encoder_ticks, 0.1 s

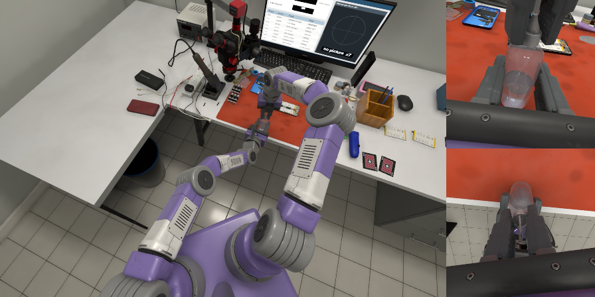R joints 44 51 33 72 -51 62 -151, 512 -424 109, 0 0 -100, -47 -88 0, 20. L joints -31 112 29 44 -15 -37 143, 510 -423 53, 66 -73 -17, -74 -67 0, 38. Torso joints 216. Camera 31 -24 885, 45 -18 -88, -37 -93 0
2554,2632,2422,2872,1470,2759,332,20,1696,3319,2374,2549,1881,1631,3678,38,216

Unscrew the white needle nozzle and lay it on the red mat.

2556,2633,2424,2871,1471,2760,321,29,1695,3319,2374,2548,1882,1633,3677,34,216
